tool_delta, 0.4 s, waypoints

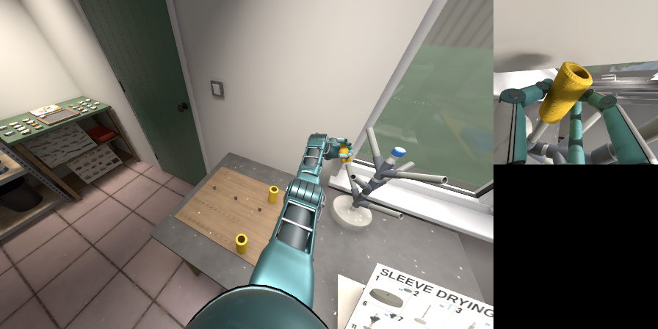R 462 463 591, 95 22 23, 31 -77 -55, 27, tips 0 -47 154, 7 4 152, -8 5 153. Base. Head 8 43. Camera 731, 0 68 73, 100 0 0

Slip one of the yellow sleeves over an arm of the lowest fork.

R437499510500499500485t500516497i491494494m510494494 B500500500 E500500
